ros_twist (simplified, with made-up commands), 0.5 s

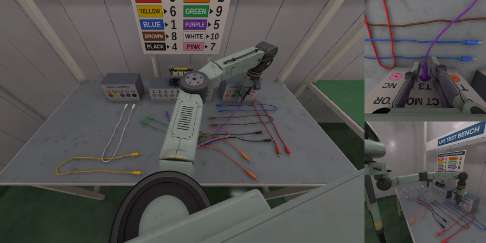R 636 -518 59, 1 0 -100, 29 96 0, 23. Base. Head -18 52. Camera 227 -23 526, 59 -19 -79, -31 -95 0

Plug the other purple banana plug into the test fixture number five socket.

twist: {linear: {x: -0.035, y: 0.043, z: 0.062}, angular: {x: 0.00, y: 0.02, z: 0.02}}
gripper: {position: 0.036}
cmd_vel: {linear: {x: 0.000, y: 0.000}, angular: {z: 0.000}}
head: {pan: 0.00, tilt: 0.00}
